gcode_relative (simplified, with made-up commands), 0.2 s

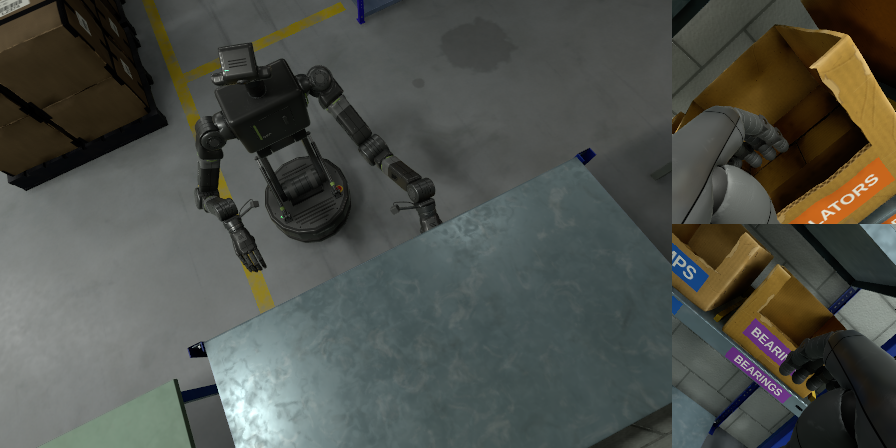R 504 -273 899, 51 -2 -86, 86 10 50, 72, tips 15 3 125, 21 90 126, 4 90 125, -13 91 122, -28 93 108. L 763 296 912, 33 -5 -94, -93 13 -34, 72, tips 15 -3 124, 21 -90 126, 4 -90 125, -13 -90 122, -28 -92 108. Base. Camera 974 -21 2123, -35 5 -94, 43 89 -12

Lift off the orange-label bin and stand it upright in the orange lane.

T1 G91 G1 X0.0 Y0.0 Z0.0 A0.0 B0.0 C0.0 S72.8
T2 G91 G1 X-47.0 Y6.0 Z13.3 A-0.4 B-2.5 C0.1 S72.1
